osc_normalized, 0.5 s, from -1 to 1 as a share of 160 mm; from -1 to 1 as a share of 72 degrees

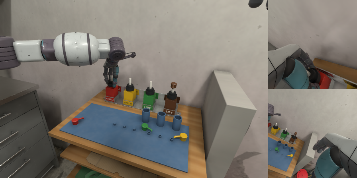R 520 -331 509, 0 0 -100, 100 0 0, 119, tips 21 -14 152, 30 130 154, 6 130 155. L 908 205 119, 0 1 -100, -52 -85 -1, 41, tips 21 -25 153, 30 -87 154, 5 -86 154. Camera 255 -270 472, 80 40 -44, 46 -89 2

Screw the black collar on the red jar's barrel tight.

[0.000, 0.000, 0.000, 0.000, 0.000, 0.000, -1.00, 0.000, 0.000, 0.000, 0.000, 0.000, 0.000, 0.000, 0.000, 0.000, -0.008, -0.008, 0.000, 0.003, -0.001, -0.683, 0.56, 0.000, 0.000, 0.000, 0.000, 0.000, 0.000, 0.000, 0.000, 0.000]
